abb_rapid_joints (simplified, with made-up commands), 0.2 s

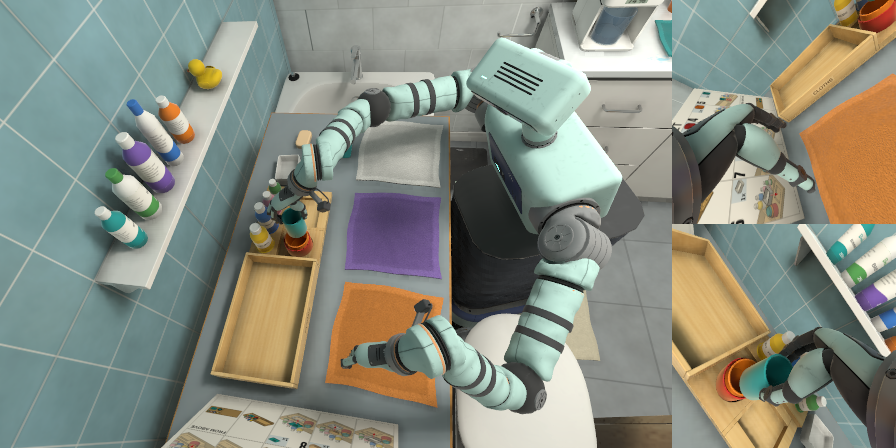R joints 112 26 -54 62 87 -111 93, 702 5 953, -1 0 -100, 100 -7 -1, 46, tips 13 7 105, 18 65 105, 3 66 105. L joints 60 60 10 104 110 -136 65, 581 365 949, 0 0 -100, -99 16 0, 78, tips 12 7 104, 17 -82 106, 3 -85 105. Torso joints 99. Base. Camera 588 478 1693, 1 -50 -86, -98 18 -11
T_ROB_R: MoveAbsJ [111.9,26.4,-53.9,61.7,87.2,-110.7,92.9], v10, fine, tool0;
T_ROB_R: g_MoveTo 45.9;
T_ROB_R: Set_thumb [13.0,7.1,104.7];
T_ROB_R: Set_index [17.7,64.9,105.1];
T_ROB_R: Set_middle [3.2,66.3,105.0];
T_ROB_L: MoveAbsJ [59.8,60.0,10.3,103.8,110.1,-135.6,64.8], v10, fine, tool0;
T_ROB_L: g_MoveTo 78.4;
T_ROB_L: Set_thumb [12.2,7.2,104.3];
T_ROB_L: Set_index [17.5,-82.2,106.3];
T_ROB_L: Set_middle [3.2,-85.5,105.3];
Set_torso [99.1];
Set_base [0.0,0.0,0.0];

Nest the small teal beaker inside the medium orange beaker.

T_ROB_R: MoveAbsJ [112.2,23.7,-54.4,57.9,84.4,-107.8,90.8], v100, fine, tool0;
T_ROB_R: g_MoveTo 31.4;
T_ROB_R: Set_thumb [13.8,21.4,103.6];
T_ROB_R: Set_index [17.2,55.4,103.4];
T_ROB_R: Set_middle [3.4,61.2,104.0];
T_ROB_L: MoveAbsJ [59.9,60.0,10.2,103.9,110.1,-135.6,64.8], v10, fine, tool0;
T_ROB_L: g_MoveTo 78.1;
T_ROB_L: Set_thumb [12.4,6.5,104.7];
T_ROB_L: Set_index [17.6,-85.7,105.0];
T_ROB_L: Set_middle [3.3,-85.9,105.3];
Set_base [-0.1,0.0,0.0];
